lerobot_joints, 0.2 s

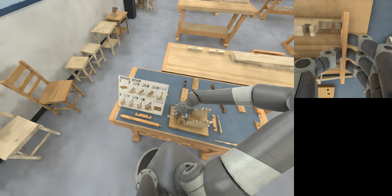R joints 20 45 50 127 -66 39 -52, 427 198 80, -4 9 -99, -40 91 10, 2, tips 0 -13 175, 30 12 177, 0 12 178, -30 13 177. Torso joints 873. Base. Camera -6 200 869, 42 33 -84, 62 -78 0
{"j1.pos": 19.6, "j2.pos": 45.2, "j3.pos": 50.2, "j4.pos": 127.1, "j5.pos": -65.7, "j6.pos": 39.0, "j7.pos": -52.5, "grip.pos": 1, "thumb_x.pos": 0.0, "thumb_y.pos": -12.5, "thumb_z.pos": 175.1, "index_x.pos": 30.3, "index_y.pos": 12.1, "index_z.pos": 177.3, "middle_x.pos": 0.0, "middle_y.pos": 12.4, "middle_z.pos": 177.7, "ring_x.pos": -30.3, "ring_y.pos": 12.8, "ring_z.pos": 177.5, "t1.pos": 873.5, "forward.pos": 0.0, "left.pos": 0.0, "turn_left.pos": 0.0}

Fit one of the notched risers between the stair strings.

{"j1.pos": 18.7, "j2.pos": 45.9, "j3.pos": 48.9, "j4.pos": 127.0, "j5.pos": -66.7, "j6.pos": 38.0, "j7.pos": -51.3, "grip.pos": 0, "thumb_x.pos": 0.0, "thumb_y.pos": 13.7, "thumb_z.pos": 160.3, "index_x.pos": 30.3, "index_y.pos": -2.6, "index_z.pos": 171.4, "middle_x.pos": 0.0, "middle_y.pos": -3.4, "middle_z.pos": 171.0, "ring_x.pos": -30.3, "ring_y.pos": -1.3, "ring_z.pos": 171.9, "t1.pos": 873.5, "forward.pos": 0.1, "left.pos": 0.0, "turn_left.pos": 0.0}
